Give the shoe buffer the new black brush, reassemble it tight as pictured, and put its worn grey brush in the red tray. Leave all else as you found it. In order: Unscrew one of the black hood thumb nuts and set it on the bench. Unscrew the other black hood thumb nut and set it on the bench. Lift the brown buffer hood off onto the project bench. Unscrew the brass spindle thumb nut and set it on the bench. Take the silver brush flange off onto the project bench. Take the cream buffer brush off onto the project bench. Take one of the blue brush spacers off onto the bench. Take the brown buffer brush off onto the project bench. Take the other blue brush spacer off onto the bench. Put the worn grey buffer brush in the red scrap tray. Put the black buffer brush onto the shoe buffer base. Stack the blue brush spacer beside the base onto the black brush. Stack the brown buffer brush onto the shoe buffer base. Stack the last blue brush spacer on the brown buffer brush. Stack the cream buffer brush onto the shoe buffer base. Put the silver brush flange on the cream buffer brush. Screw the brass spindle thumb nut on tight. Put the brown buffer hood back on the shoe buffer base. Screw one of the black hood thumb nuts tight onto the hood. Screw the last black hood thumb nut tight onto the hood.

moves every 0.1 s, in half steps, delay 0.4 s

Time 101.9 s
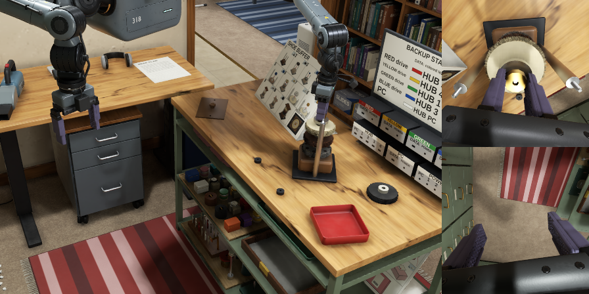C532 R416673538500600500565500576094e350583560 L597714648500600500475500403031e567617709

L503500504500382500500
L503500504502384500500e500496498
L503500504502384500500
L503500504502382500500
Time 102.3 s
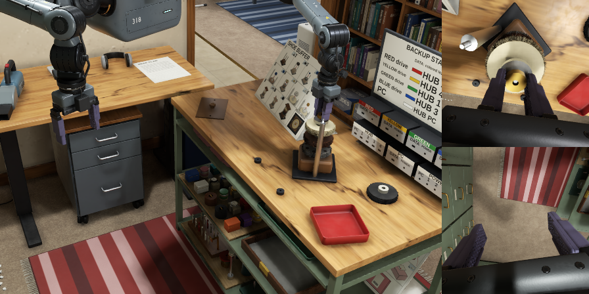C532 R416673538500600500565500576094e350583560 L597714648499600500561500420031e567620709

L501500504502382500500e498514502
L501500504500382500500e502506500
L501500504500382500500e500504502
L501500504500384502500
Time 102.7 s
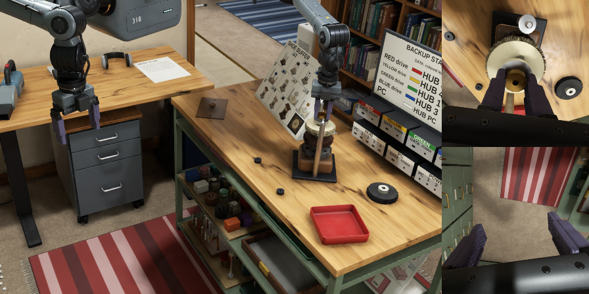C532 R416673538500600500565500576094e350583560 L597714648500600499600500497031e567620709

L498500502500388502510
L498500502500406500500e500508502
L498500502500434500500
L498500502500464502500
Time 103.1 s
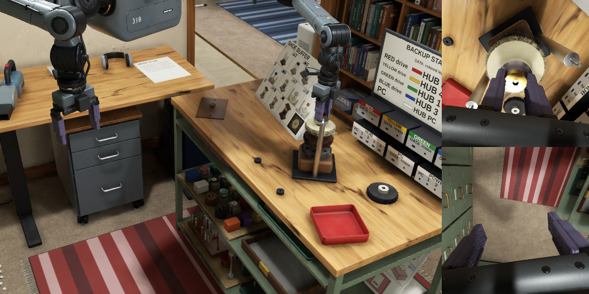C532 R417673538500600500565500576094e350583560 L598714648500600500564500577031e566622710

hold
hold
hold
hold
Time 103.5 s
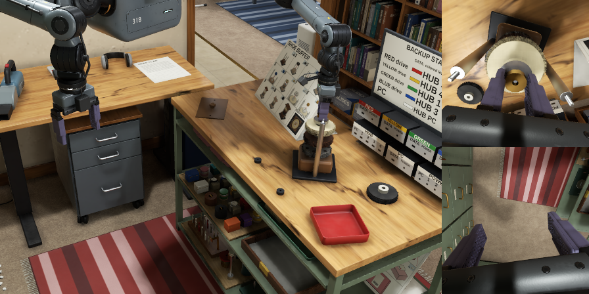C532 R417673538500600500565500576094e350583560 L598714649500600500500500600039e566624711

L500500500500550500500
L500500500500600500500
L500500498500616500500
L500500498500618500500e501478496
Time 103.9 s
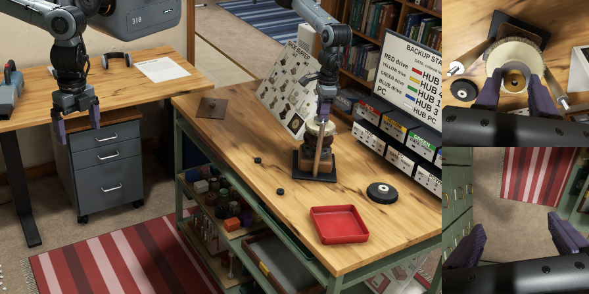C532 R417673538500600500565500576094e350583560 L597714649500600500494500600041e566624710

L500500500500618500500e501462496
L502498500500618500500
L500500500500616500500e501472492
L500500500500616500500
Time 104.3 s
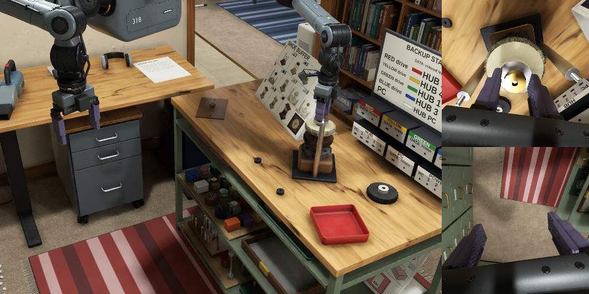C532 R417673538500600500565500576094e350583560 L597714648500600500560500580041e566622710

L500500500500618500500
L500500500498618500500
L500500500498618500500
L500498500500618500500
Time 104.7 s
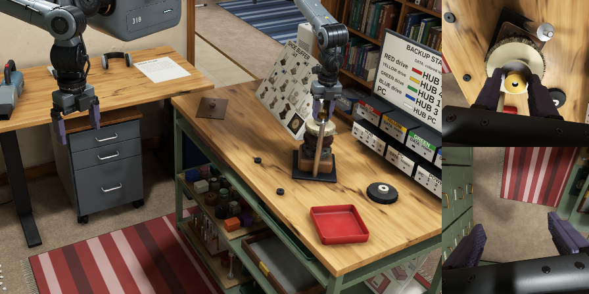C532 R417673538500600500565500576094e350583560 L597714648500600500600500502041e567616708

L500500500500616498500
L500500500500616498500
L500500500500618500500
L500500498500618500500
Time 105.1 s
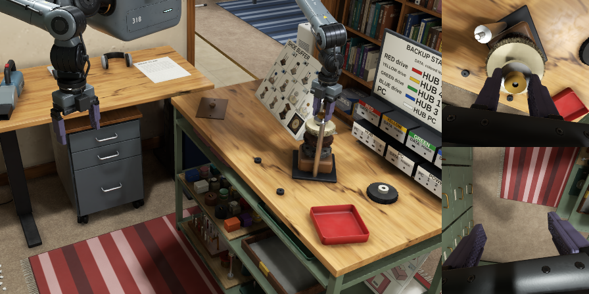C532 R417673538500600500565500576094e350583560 L598714649500600500564500423041e567612707

L500500500500616500500e499492496
L500500502500618500500e500500502
L502500502500618500500e500504502
L502498500500616500500
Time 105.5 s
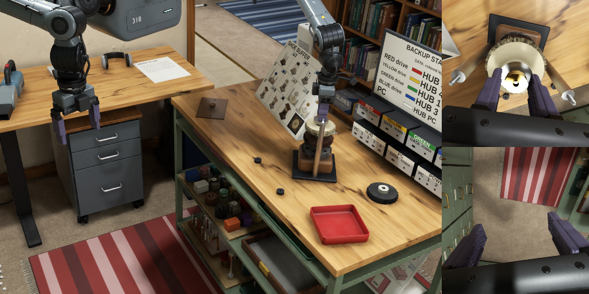C532 R417673538500600500565500576094e350583560 L598714648500600500479500402041e567607705

L500500500500616500500e500500500
L500500500500614500460e503506506
L498502502500592500500e501510506
L500498498500566500500
